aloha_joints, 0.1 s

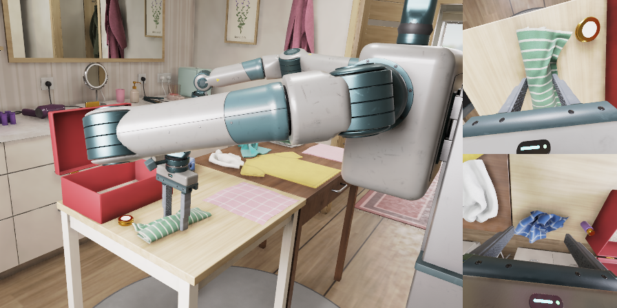R joints 94 18 -115 52 -80 62 -147, 846 -202 136, 24 0 -97, 0 100 0, 128. L joints 76 35 -98 104 74 -77 -23, 562 162 16, 1 -1 -100, 100 -8 1, 63. Torso joints 736. Base. Camera -111 859 534, 55 -78 -30, -80 -59 7
[1.319, 0.607, -1.714, 1.810, 1.287, -1.343, -0.395, 0.49, 1.634, 0.321, -2.000, 0.907, -1.393, 1.079, -2.558, 1.00, 0.736, 0.000, 0.000, 0.000]

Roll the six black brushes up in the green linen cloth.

[1.318, 0.607, -1.713, 1.810, 1.286, -1.342, -0.396, 0.44, 1.634, 0.321, -2.000, 0.907, -1.393, 1.079, -2.558, 1.00, 0.736, 0.000, 0.000, 0.000]
